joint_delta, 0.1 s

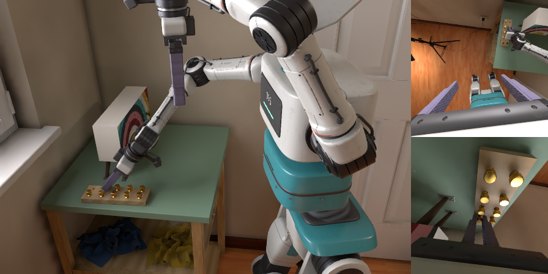R joints 78 41 -110 85 35 -51 -91, 641 -282 799, 63 -15 -77, 23 97 0, 16. L joints 152 9 -114 75 -29 99 -123, 372 28 1275, 0 0 -100, 0 -100 0, 128. Torso joints 378. Base. Camera 386 891 1630, -7 -87 -49, -99 10 -4

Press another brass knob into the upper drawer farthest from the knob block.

R504503501505503497497484
